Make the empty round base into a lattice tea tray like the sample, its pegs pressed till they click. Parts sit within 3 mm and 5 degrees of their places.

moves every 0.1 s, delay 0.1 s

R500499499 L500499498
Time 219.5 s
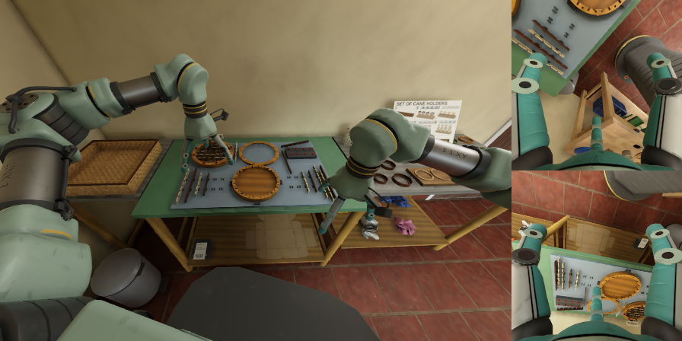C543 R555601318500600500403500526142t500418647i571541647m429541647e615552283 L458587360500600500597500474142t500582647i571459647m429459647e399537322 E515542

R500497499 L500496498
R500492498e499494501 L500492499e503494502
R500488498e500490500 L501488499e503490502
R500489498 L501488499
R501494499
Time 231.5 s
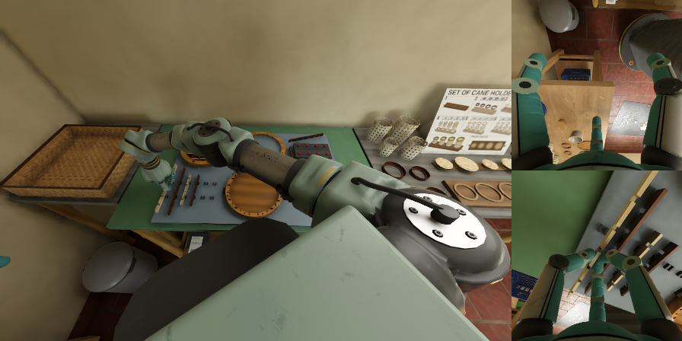C553 R409647343494600504600506494001t500489647i506505645m495505646e478570322 L370582252500600500586500551142t500582647i571459647m429459647e362540184 E470553

R558487494498527499500e554491545
R569493493498534499500
R578496492499538499500
R582498492499540499500
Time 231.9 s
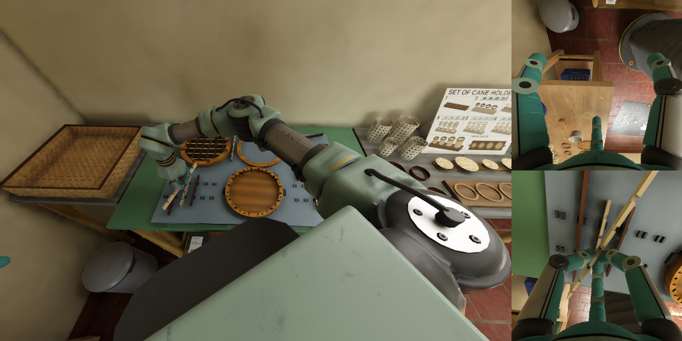C553 R428643341496600505593506463001t500489647i506505645m495505646e496564338 L370582252500600500586500551142t500582647i571459647m429459647e362540184 E470553

R583499492499541499500
R583499492499541499500
R583499492499542499500
R583499492499542499500
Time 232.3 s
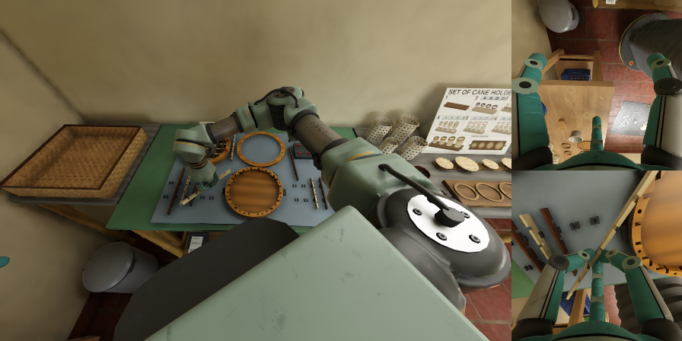C553 R455642339499600506566505425001t500489647i506505645m495505646e519564348 L369582251500600500586500551142t500582647i571459647m429459647e362540184 E470553

R582500492500541499500
R581500492500540499500
R574501493501537499500
R563504494501532499500
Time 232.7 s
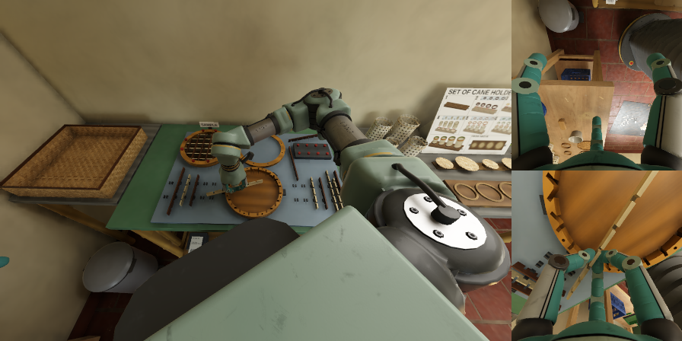C553 R482643336501600505524505403001t500489647i506505645m495505646e544567351 L369582251500600500586500551142t500582647i571459647m429459647e361540183 E470553

R545507495501523499500
R527509497500513500500
R512508498500506500500
hold
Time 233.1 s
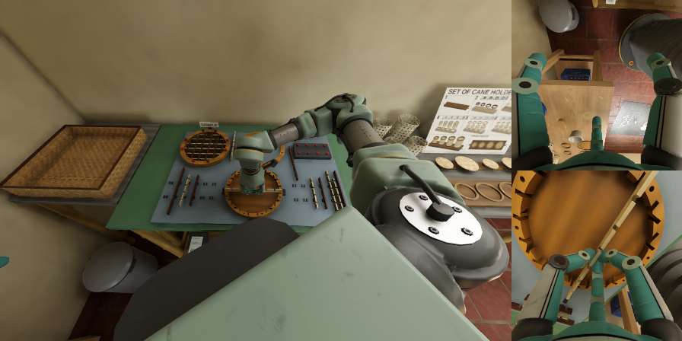C553 R496645335503600506498506400001t500489647i506505645m495505646e560569349 L369582252500600500586500551142t500582647i571459647m429459647e361540184 E470553

R501501500
hold
hold
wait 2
R502498499
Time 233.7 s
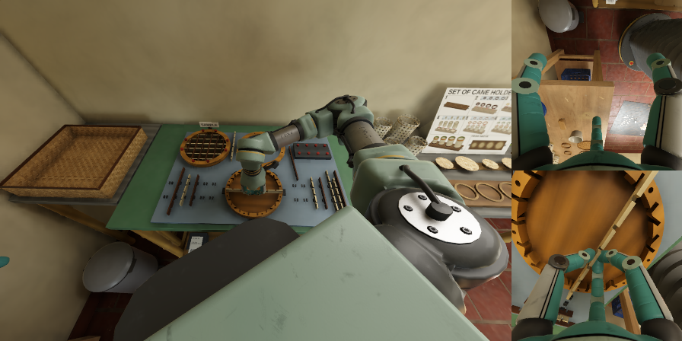C553 R497646335503600506497506400001t500489647i506505645m495505646e561570349 L369582252500600500586500551142t500582647i571459647m429459647e361540184 E470553

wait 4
R501500500
R500501500501501500500
R500503500
R500503499502500499500
R500504499
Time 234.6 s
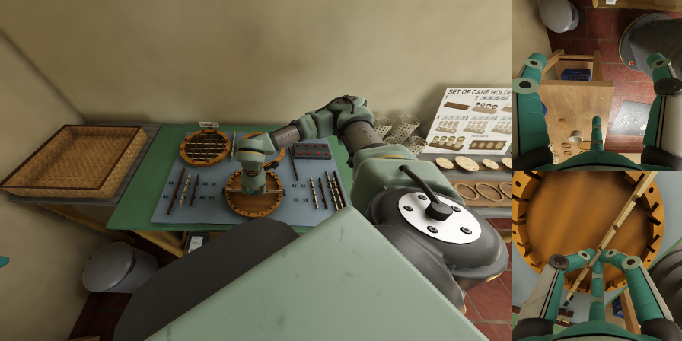C553 R497646335503600506497507400001t500489647i506505645m495505646e561571349 L369582252500600500586500551142t500582647i571459647m429459647e361540184 E470553

R500505499
R501506500
R501507499
R501506499
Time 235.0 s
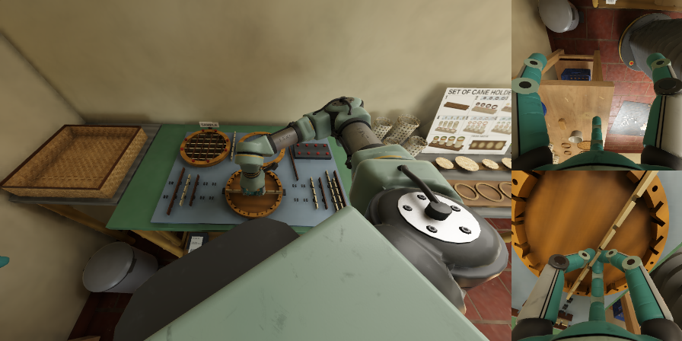C553 R496648335504600508497508400001t500489647i506505645m495505646e559572349 L369582252500600500586500551142t500582647i571459647m429459647e361540184 E470553

R501506499
R501506499
R501506499
hold
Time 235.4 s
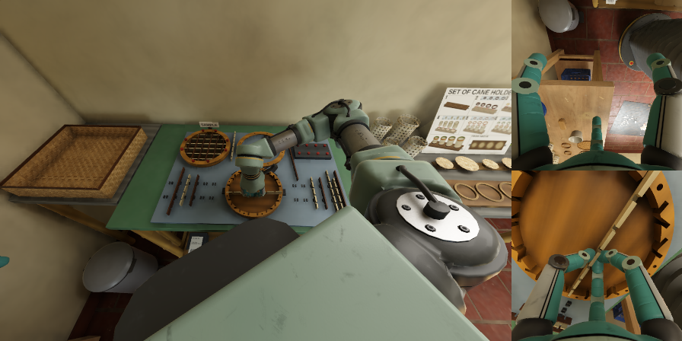C553 R496651335504600508497508400001t500489647i506505645m495505646e559573348 L369582252500600500586500551142t500582647i571459647m429459647e361540184 E470553

R501499499
hold
hold
hold
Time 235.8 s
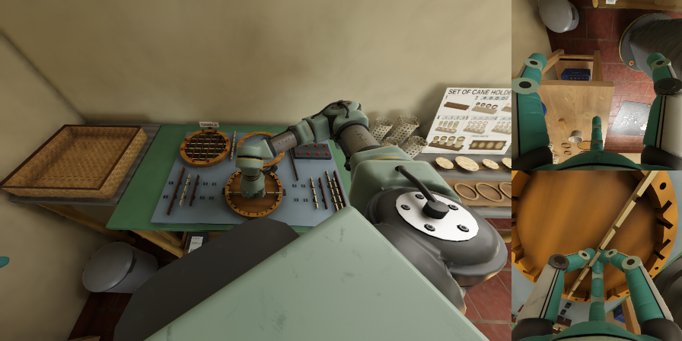C553 R496652335504600508497508400001t500489647i506505645m495505646e559574348 L369582252500600500586500551142t500582647i571459647m429459647e361540184 E470553

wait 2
Rt500514493i486491491m514490490
Rt500506497i494496496m507495496
R502498500t500499500i501500500m499500500
Rt500498500i501501500m499501500
Rt500498500i502501500m497501500
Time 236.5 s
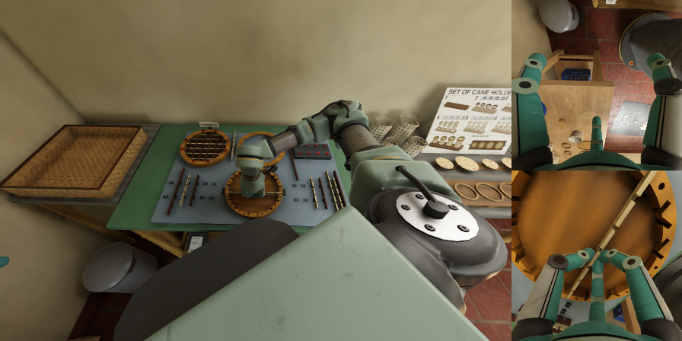C553 R496651335504600508497508400004t500487647i507506646m494506647e559574348 L369582252500600500586500551142t500582647i571459647m429459647e361540184 E470553

Rt500497499i503501499m497501499
hold
Rt500499500
Rt500499500i503501501m496502501
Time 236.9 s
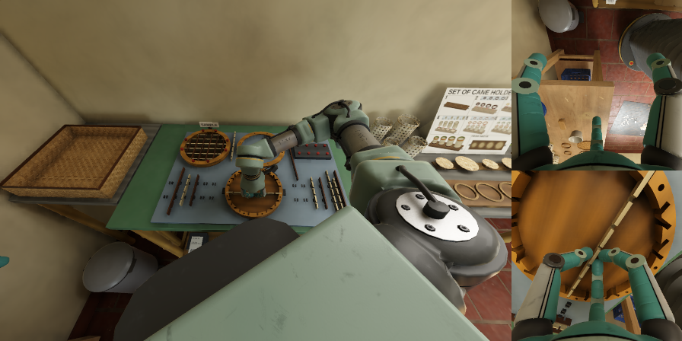C553 R496651335504600508497508400010t500484647i509507645m491507646e559573348 L369582252500600500586500551142t500582647i571459647m429459647e361540184 E470553

R501497499i503501501
R501494499m497501501
R502489499500499500500i502501501m498500500
R503485500500498500500t500499500i503501501m497501500
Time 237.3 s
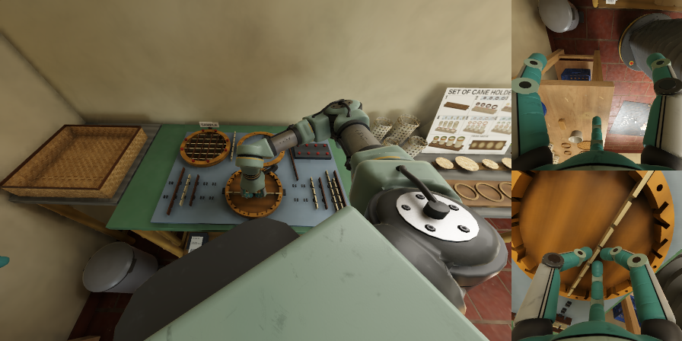C553 R497650335504600508497508400014t500484647i512508646m488508647e559573348 L369582252500600500586500551142t500582647i571459647m429459647e361540184 E470553

R513482500499491500500t500497500i504502501m496501500
R526482501498482500500
R544486502497470499500m498501500
R558492504497461499500
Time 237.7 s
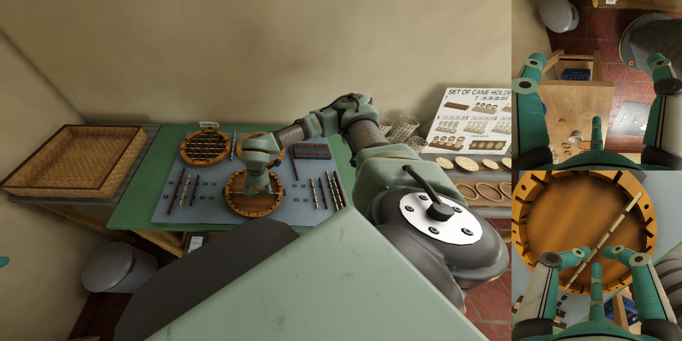C553 R502645335504600507510507401021t500481647i516509647m484509647e564569348 L369582252500600500586500551142t500582647i571459647m429459647e362540184 E470553

R567497504496454499500
R571499504496451499500
R572499503496450499500
R572499503497449499500
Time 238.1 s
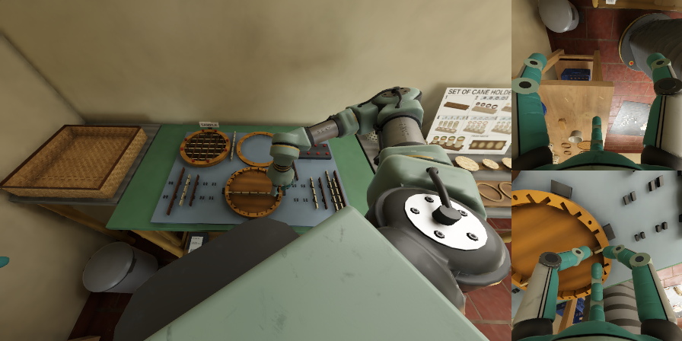C553 R523644337502600504558502419022t500481647i516510647m483510647e584562342 L369582252500600500586500551142t500582647i571459647m429459647e361540184 E470553

R571499503497449500500
R570499504497449500500
R565499503498453500500
R557499503498459501500
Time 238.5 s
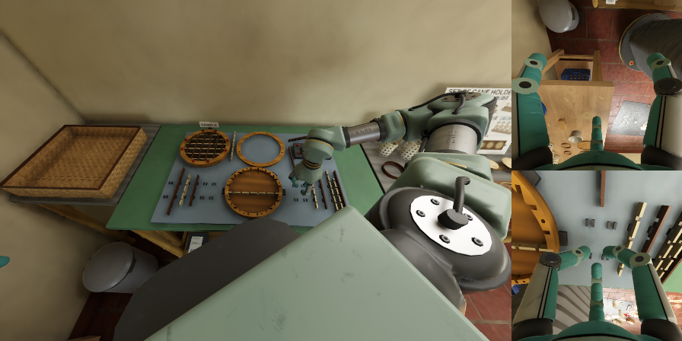C553 R546644338500600501593500464022t500481647i516510647m483510647e607556326 L369582252500600500586500551142t500582647i571459647m429459647e361540184 E470553

R541501502499470501500
R525503501499482500500
R511507500
R504509500
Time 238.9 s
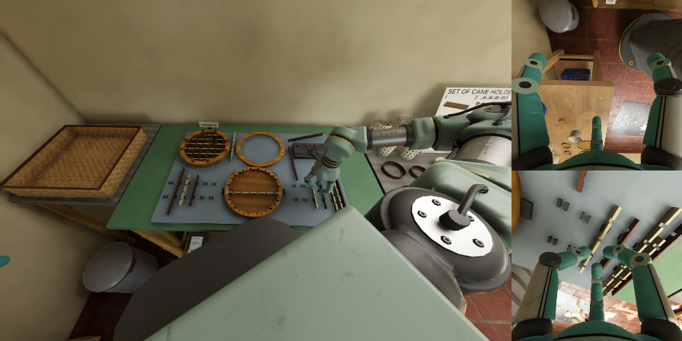C553 R559645339499600500600501496022t500481647i516510647m483510647e617554314 L369582252500600500586500551142t500582647i571459647m429459647e361540184 E470553

R501508499500499500500
hold
hold
hold
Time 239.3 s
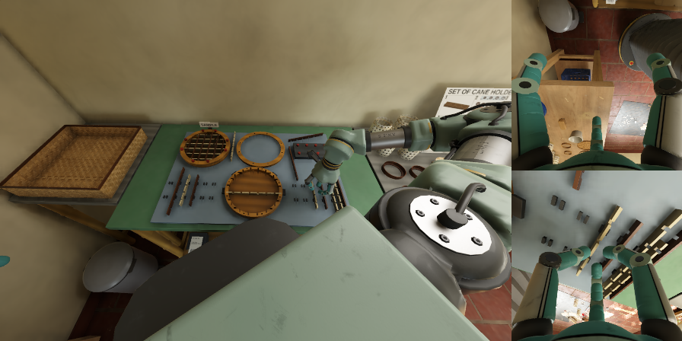C553 R560647339500600500600500498022t500481647i516510647m483510647e617555314 L369582252500600500586500551142t500582647i571459647m429459647e361540184 E470553

hold
R500499500
R500500500
R499502500
R499505499
